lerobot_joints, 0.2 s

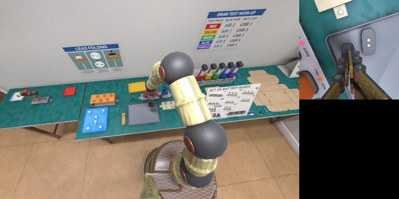R joints -21 23 38 94 -1 25 -61, 522 184 32, 1 0 -100, -99 14 -1, 0. Torso joints 255. Base. Camera 45 193 930, 51 0 -86, 1 -100 0
{"j1.pos": -20.7, "j2.pos": 22.8, "j3.pos": 37.7, "j4.pos": 93.7, "j5.pos": -0.6, "j6.pos": 25.2, "j7.pos": -60.9, "grip.pos": 0, "t1.pos": 254.9, "forward.pos": 0.0, "left.pos": 0.0, "turn_left.pos": 0.0}

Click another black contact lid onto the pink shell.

{"j1.pos": -21.7, "j2.pos": 22.8, "j3.pos": 37.9, "j4.pos": 93.9, "j5.pos": -0.3, "j6.pos": 24.8, "j7.pos": -60.1, "grip.pos": 0, "t1.pos": 254.7, "forward.pos": 0.2, "left.pos": 0.1, "turn_left.pos": 0.0}
